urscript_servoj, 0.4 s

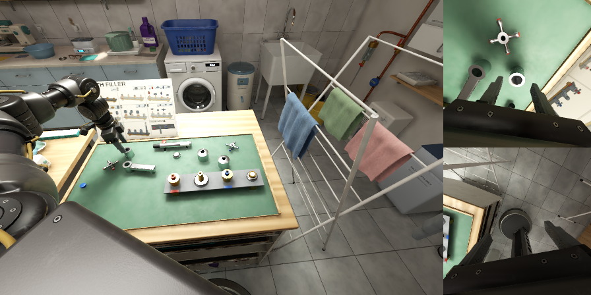R joints 159 38 -145 143 -50 28 -155, 340 -299 326, 0 0 -100, -42 -91 0, 110. L joints 76 74 -85 62 -77 6 32, 439 679 88, 7 -7 -99, 73 68 0, 58. Torso joints 815. Base. Camera 123 34 652, 63 29 -72, 42 -91 0
servoj([2.7686, 0.6563, -2.5221, 2.4966, -0.8697, 0.4934, -2.7022]) # right
rq_move(0) # right
servoj([1.3320, 1.2899, -1.4922, 1.0882, -1.3480, 0.0990, 0.5503]) # left
rq_move(120) # left
set_torso([0.815])
set_base([0.000, 0.000, 0.0000])

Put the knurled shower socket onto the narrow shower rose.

servoj([2.7681, 0.6568, -2.5223, 2.4980, -0.8692, 0.4917, -2.7012]) # right
servoj([1.4028, 1.2447, -1.5913, 1.1041, -1.3811, 0.0331, 0.6222]) # left
set_base([0.000, 0.000, 0.0001])
